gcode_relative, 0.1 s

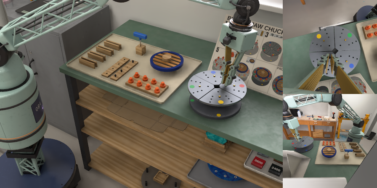R 1039 -76 129, -11 -9 -99, -60 80 0, 7. Base. Camera 779 -1314 1025, -7 78 -62, 100 6 -4

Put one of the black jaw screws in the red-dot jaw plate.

G91 G1 X0.0 Y0.2 Z-0.4 A0.0 B0.0 C0.0 S0.0
